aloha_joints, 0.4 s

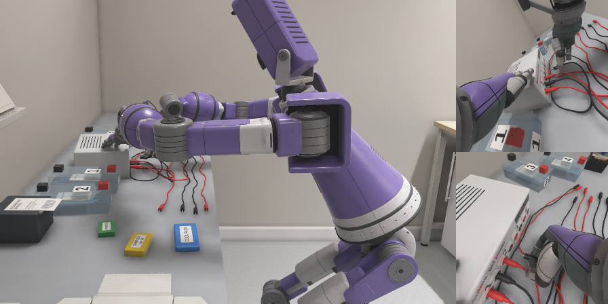R joints 95 54 -56 96 56 -86 117, 610 -283 37, 25 50 -83, 29 -86 -43, 1, tips 18 35 106, 19 56 108, 6 45 62, -10 44 55. L joints 118 10 -88 69 77 -44 10, 640 -128 68, 10 -13 -99, -61 78 -16, 31, tips 56 -104 75, 27 -144 96, 4 -156 99, -17 -145 97. Torso joints 313. Base. Camera 174 1250 518, 9 -96 -27, -99 -10 4
[2.066, 0.173, -1.530, 1.202, 1.352, -0.762, 0.170, 0.33, 0.056, -0.104, 0.075, 0.027, -0.144, 0.096, 0.004, -0.156, 0.099, -0.017, -0.145, 0.097, 1.650, 0.950, -0.984, 1.669, 0.978, -1.501, 2.049, 0.01, 0.018, 0.035, 0.106, 0.019, 0.056, 0.108, 0.006, 0.045, 0.062, -0.010, 0.044, 0.055, 0.313, 0.000, 0.000, 0.000]

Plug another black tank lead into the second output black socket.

[2.034, 0.153, -1.574, 1.153, 1.366, -0.718, 0.144, 0.21, 0.056, -0.104, 0.075, 0.027, -0.144, 0.096, 0.005, -0.152, 0.103, -0.018, -0.146, 0.097, 1.652, 0.915, -0.993, 1.598, 0.959, -1.476, 2.028, 0.00, 0.019, 0.040, 0.104, 0.020, 0.051, 0.105, 0.006, 0.045, 0.063, -0.010, 0.044, 0.055, 0.313, 0.000, 0.000, 0.000]
